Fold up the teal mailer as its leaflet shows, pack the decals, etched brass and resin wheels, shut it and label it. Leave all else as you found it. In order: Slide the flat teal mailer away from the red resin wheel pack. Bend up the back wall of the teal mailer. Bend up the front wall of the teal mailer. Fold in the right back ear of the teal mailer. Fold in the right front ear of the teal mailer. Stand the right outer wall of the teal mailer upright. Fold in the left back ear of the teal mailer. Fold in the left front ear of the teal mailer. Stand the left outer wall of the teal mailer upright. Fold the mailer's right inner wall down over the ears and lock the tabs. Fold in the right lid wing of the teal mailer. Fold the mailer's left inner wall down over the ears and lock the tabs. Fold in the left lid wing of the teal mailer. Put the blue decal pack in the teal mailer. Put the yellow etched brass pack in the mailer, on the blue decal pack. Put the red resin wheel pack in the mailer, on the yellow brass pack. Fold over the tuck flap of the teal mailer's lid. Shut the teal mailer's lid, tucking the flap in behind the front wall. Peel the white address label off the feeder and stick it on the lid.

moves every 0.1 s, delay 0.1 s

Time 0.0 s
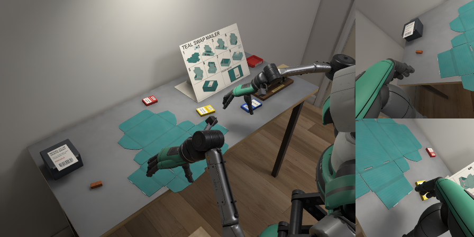C541 R562699492500600500407500537096t515488623i521606624m504606625r487607622l472604602e666659510 L492676385501600499593499463096t515512623i521394624m504394625r488393622l472396602e540670307

hold
R500497500 L500497500
R500491500e501496499 L501491500e501497503
R501484500500500501500e501493499 L502484500e504492505
R502478500e501490498 L502477499500500501500e506485505
R502476499e499490498 L502474499e506481505
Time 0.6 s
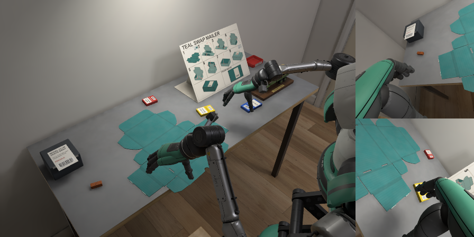C541 R562693492499600500407499537096t515488623i521606624m504606625r487607622l472604602e667656509 L492670385500600500593499463096t515512623i521394624m504394625r488393622l472396602e541667309

R500470499e497489498 L501470499e505479507
R500473500e498487498 L499474500500500500500e505478505
R500478500e499487498 L499478500e505480504
R500481500e499486498 L500481500e505481503
R500480500e499485498 L500480500e505481503
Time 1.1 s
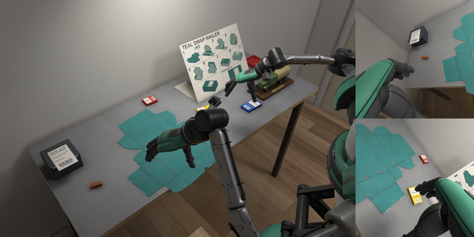C541 R562680492499600500407499537096t515488623i521606624m504606625r487607622l472604602e666650508 L492656384500600500593500463096t515512623i521394624m504394625r488393622l472396602e544656311

R500480500e499484498 L500480500e505481503
R500481499e500484498 L500481500e505481503
R500481500e500483498 L500480500e505481503
R500481500e500483498 L500481500e505481503
R500479500e499482498 L500480500e504481503
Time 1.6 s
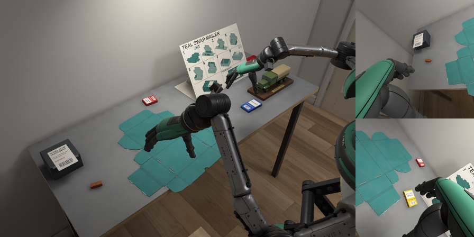C541 R562670492499600500407499537096t515488623i521606624m504606625r487607622l472604602e665641507 L492646385500600500593500463096t515512623i521394624m504394625r488393622l472396602e546646313

R500480500e500481498 L500481500e504482503
R500481500e500481498 L500482500e504482504
R500481500e500480498 L499480500e504482505
R500483500500500499500e500479498 L499483500500500499500e504483505
R500487500e500481499 L500488500e505487504
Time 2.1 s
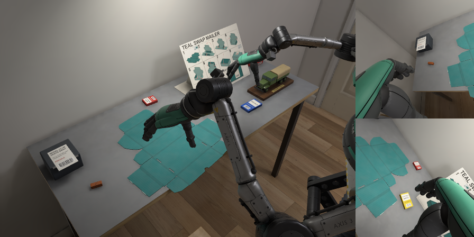C541 R562660492499600500407500537096t515488623i521606624m504606625r487607622l472604602e665631506 L492636385501600500593499463096t515512623i521394624m504394625r488393622l472396602e548637315

Re501488499 Le503494503
L500500500
hold
hold
hold
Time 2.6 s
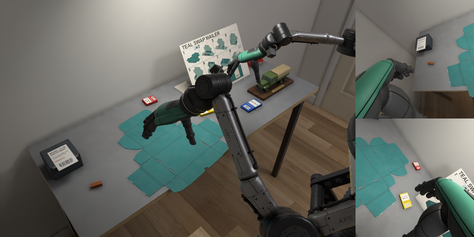C541 R562659492500600499407500537096t515488623i521606624m504606625r487607622l472604602e666628506 L492636385501600500593499463096t515512623i521394624m504394625r488393622l472396602e549636316

L500498500
B502499495
R500499500 B507498484
B514496468
B521494453
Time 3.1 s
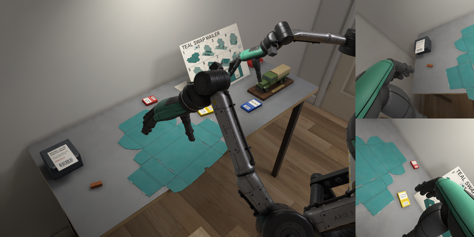C541 R567658498499600500409500543096t515488623i521606624m504606625r487607622l472604602e669628507 L490635396501600500590499457096t515512623i521394624m504394625r488393622l472396602e544635322

B526492441
B530490433
B533489427
B534489424
B532489425
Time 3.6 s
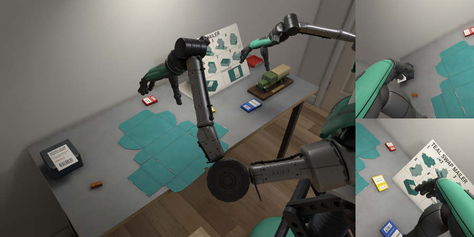C541 R585659526500600500423500564096t515488623i521606624m504606625r487607622l472604602e686628508 L485635446501600499577499436096t515512623i521394624m504394625r488393622l472396602e521635358

B530489429
B527491437
B523493448
B517495461
B511497476
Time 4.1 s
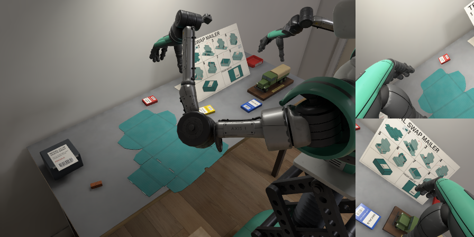C541 R604659543499600499436500577096t515488623i521606624m504606625r487607622l472604602e702628505 L491636482501600499564499423096t515512623i521394624m504394625r488393622l472396602e509635394

hold
hold
hold
hold
hold
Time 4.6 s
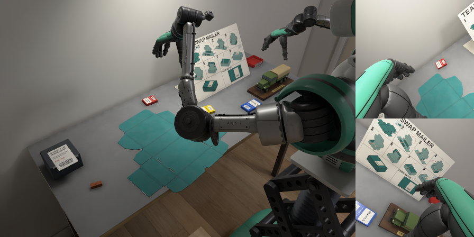C541 R606658543499600500437500578096t515488623i521606624m504606625r487607622l472604602e703628505 L492635484501600499563499422096t515512623i521394624m504394625r488393622l472396602e508635396

hold
hold
hold
hold
hold
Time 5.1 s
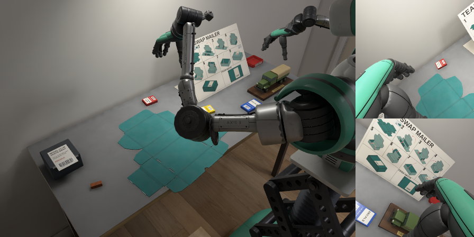C541 R606658543500600500437500578096t515488623i521606624m504606625r487607622l472604602e703628505 L492635484501600499563499422096t515512623i521394624m504394625r488393622l472396602e508635396

Lr500504501
Li501500500m501500500r500524499l501512505
Li502500500m502500500r501558481l504543504
Lr502560455l507563481
Li502500500r503540449l506551455
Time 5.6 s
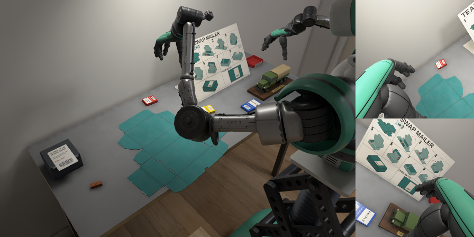C541 R606658543500600500437500578096t515488623i521606624m504606625r487607622l472604602e703628505 L492635485501600499563499422096t515512623i523395624m506394625r488448604l476438606e508635396

Ll503523457
hold
Ll500499492
Lr500499496l500500496
Rr500497501
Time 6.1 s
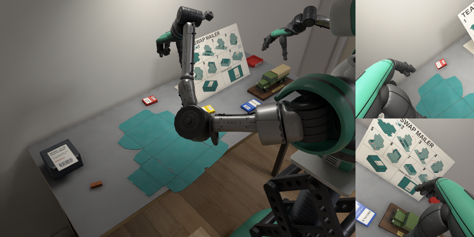C541 R606658543500600500437500578096t515488623i521606624m504606625r487607622l472604602e703628505 L492635485501600499563499422096t515512623i524395624m506394625r490460567l479461560e508635396

Ri501500500m501500500r500476499l501488505
Ri502500500m502500500r501442481l505457504
Rr502439455l507437481
Ri502500500r502460450l506449455
Rl502477457
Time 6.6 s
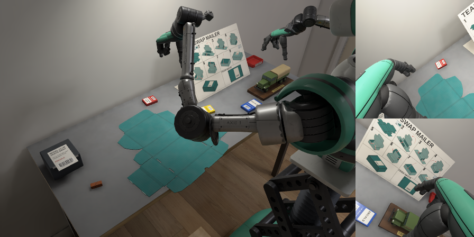C541 R606658543500600500437500578096t515488623i523605624m506606625r489541583l478541587e703628505 L492635485501600499563499422096t515512623i524395624m506394625r490460566l478461560e508635396

Rr501499488l500497475
Rl500500494
Rr501501495l501500496 L500500500
L500502499
L499506497500501499500
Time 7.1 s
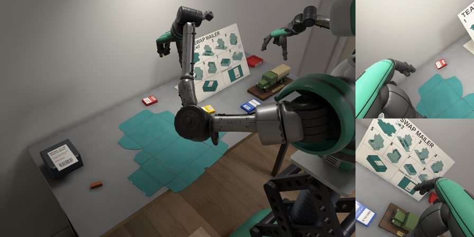C541 R606658543500600500437500578096t515488623i524605624m506606625r490540567l479539560e703628505 L492636484501600499563499422096t515512623i524395624m506394625r490460566l478461560e508636396

L498511495501501497500e503511495
L496517492501501496500e505517493
L495522489501501496500e506522489
L493527485501501496500e507525485
L491531481501501495500e509527481
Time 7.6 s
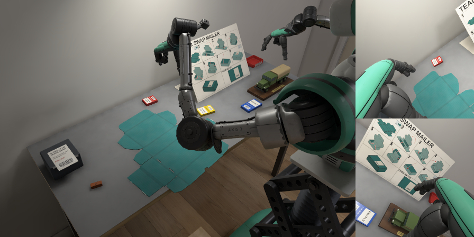C541 R606659543499600500437500578096t515488623i524605624m506606625r491541566l479539560e703628505 L490647479508600501561496421096t515512623i524395624m506394625r490460566l478461560e510644391

L489534476501500495500e512528477
L488537471501499495500e515529474
L488539466501499496500e517529471
L487540461500498497500e519528468
L486539457499497498500e520524466
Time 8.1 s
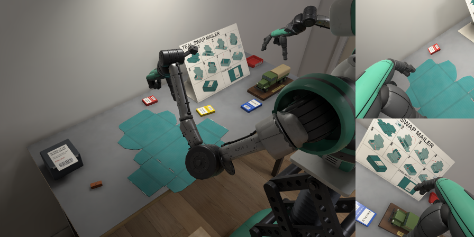C541 R606659543499600500437500578096t515488623i524605624m506606625r491541566l479539560e703628505 L484664464515599503562493422096t515512623i524395624m506394625r490460566l478461560e518659377

L486537453498496499500e521520464
L487534450497496500500e522516463
L489531449496496501500e522513464
L490526450496497502500e521509466
L491523451495497503500e520505468
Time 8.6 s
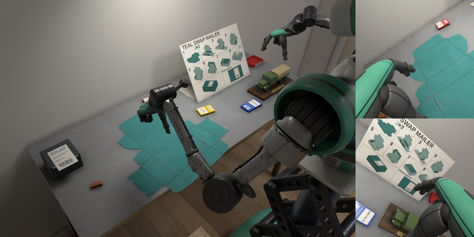C541 R606658543499600500437500578096t515488623i524605624m506606625r491541566l479539560e703628505 L477681439514599500567490426096t515512623i524395624m506394625r490460566l478461560e529667358

L492518455495497503500
L494514460495497503500
L496510467495498502500
L497507474496499502500
L498504482497499502500
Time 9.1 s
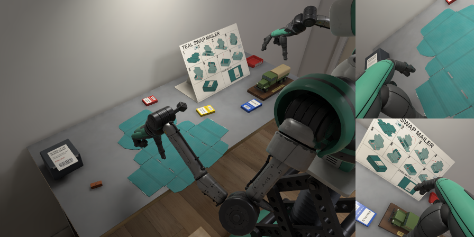C541 R606658543499600500437500578096t515488623i524605624m506606625r491541566l479539560e703628505 L473688418509599493570488430096t515512623i524395624m506394625r490460566l478461560e537668346

L499503489
hold
hold
hold
R499500499
R497501497498501502500
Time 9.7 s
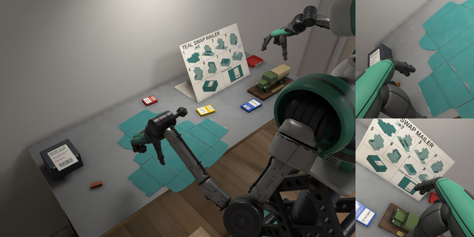C541 R606658543500600500437500578096t515488623i524605624m506606625r491541566l479539560e703628505 L473689416509599492571488430096t515512623i524395624m506394625r490460566l478461560e538668345

R493502494496501504500
R488503489493502507500
R483504484490503510500
R479504479486505512500e498502501
R475504474483506514500e498502501
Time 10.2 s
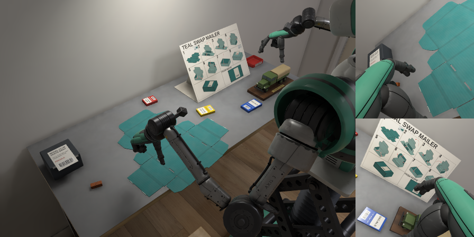C541 R598660536485598486441503580096t515488623i524605624m506606625r491541566l479539560e702630505 L473689417509599492571488430096t515512623i524395624m506394625r490460566l478461560e538668345

R472502470479507517500e498505500
R470500466475509518500e497507500
R468497462470511519500e496508500
R467493460466512519500e496509500 L500499500
R467489459461513519500e495510500
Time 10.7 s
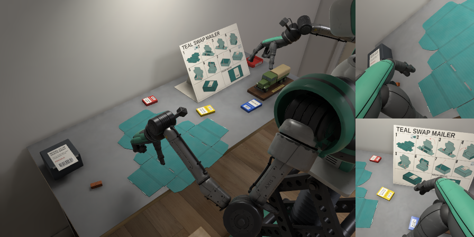C541 R581658517451572450451525583096t515488623i524605624m506606625r491541566l479539560e699634506 L473689417509599492571488430096t515512623i524395624m506394625r490460566l478461560e538668345

R469484459456514518500e494510500
R471480461451515516500e494512499
R473477464447516514500e493512499
R475474470442516512500e493511499
R478473477438515510500e493512499
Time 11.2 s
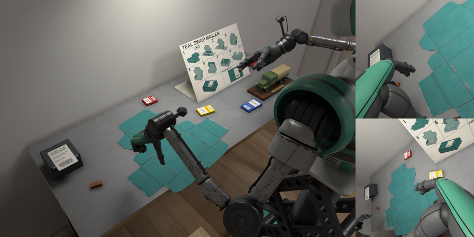C541 R566647499425506434456570557096t515488623i524605624m506606625r491541566l479539560e696639506 L473689417509599492571488430096t515512623i524395624m506394625r490460566l478461560e538668345

R481474485435515508500e493513498
R483476495432515506500e492513498
R485478508428515505500e492512498
R487485520425515505500e491512498
R488492532422517506500e490513498
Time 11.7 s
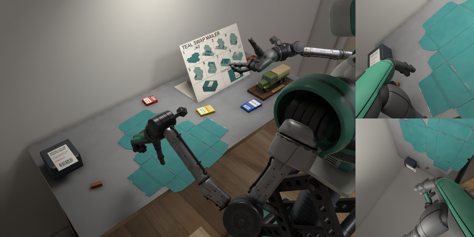C541 R556632499417444495449579467096t515488623i524605624m506606625r491541566l479539560e692646505 L473689416509599492571488430096t515512623i524395624m506394625r490460566l478461560e538668345

R488500542420518507500e486514498
R487509545420519510500e480515499
R485521542423519510500e475516500
R484528534428520510500e469516501
R482536522433520507500e466514501
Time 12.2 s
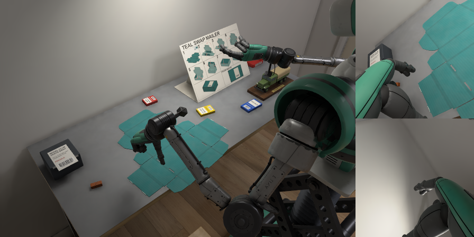C541 R550638523438490578424484437096t515488623i524605624m506606625r491541566l479539560e681653505 L473689417509599492571488430096t515512623i524395624m506394625r490460566l478461560e538668345

R482542509437519505500e463512501
R484546497442519502500e463509500
R486548486446519499500e464507499
R489545476451518496500e464504498
R493541469457517493500e467502498
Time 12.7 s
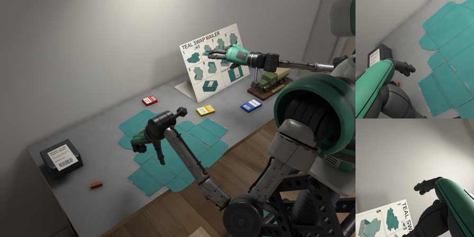C541 R543667521466575557416449517096t515488623i524605624m506606625r491541566l479539560e662657505 L473689417509599492571488430096t515512623i524395624m506394625r490460566l478461560e538668345

R498537464462516490500e469501498
R501532462467515489500e471500497
R504526462472514488500e473499497
R506520464477513488500e476498496
R507515468482511488500e479497496
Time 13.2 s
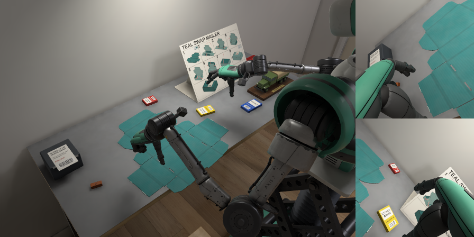C541 R544683503490598515420483557096t515488623i524605624m506606625r491541566l479539560e648658503 L473689417509599492571488430096t515512623i524395624m506394625r490460566l478461560e538668345

R508512472485509489500e482497497
R507508477488507490500e485498498
R506506482492505492500e488499498
R505502488495504494500e492498498
R503501492497502497500e496499499
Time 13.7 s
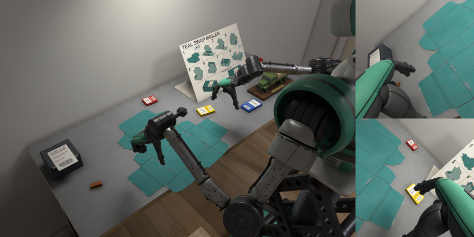C541 R548688489508599493429510569096t515488623i524605624m506606625r491541566l479539560e641657502 L473689417509599492571488430096t515512623i524395624m506394625r490460566l478461560e538668345

hold
hold
hold
hold
R491514509t500502501i500495501m500498500 L490514509t500498501i500505501m500502500
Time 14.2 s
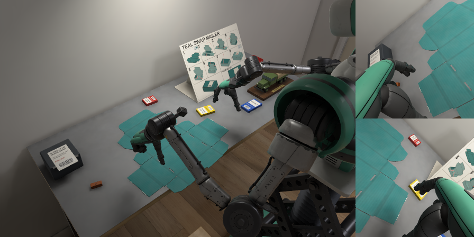C541 R548688488508599492429512569096t515488623i524605624m506606625r491541566l479539560e641657502 L473689417509599492571488430096t515512623i524395624m506394625r490460566l478461560e538668345

R482529518t500505501m500495500 L481529518t500493501i500511501m500508500
R477538523t500504501 L476536523t500489501i500514501m500512500
R476537523500500500500t500504501m500499500 L476536523t500488501i500512500m500512500
R477537522m500498500 L476536523t500487500i500504500m500512500
R479534520t500501500 L478533521t500495500i500504500m500505500
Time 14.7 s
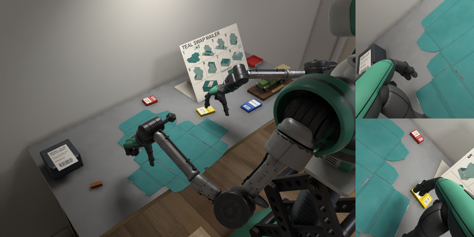C541 R538705498509599491429513570093t515493624i524600625m506602625r491540566l479539560e636658498 L462706427509599491571487431074t515498625i524411626m506408625r490460566l478461560e533669355

R487522513 L486521514t500495500i500503500m500505500
Lt500496500i500502500m500501500
R499500501 L500500501t500486500i500505500m500506500r500500498l501500498
Lt500499500i500501500m500501500r500501500l501500500
Lt500491500i500506500m500507500r500500499l500500499
